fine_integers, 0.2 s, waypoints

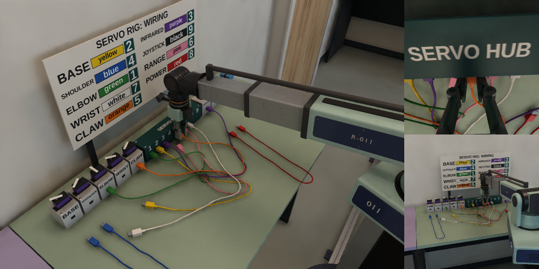R 291 -703 840, 0 1 -100, -95 -32 0, 15. Base. Camera 752 72 1608, -44 -62 -65, -81 58 1
29093,-70325,83959,-25478,18331,89,1477,0,0,0

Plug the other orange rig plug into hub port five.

29421,-71417,83958,-25500,18350,26,0,-20,-7,0
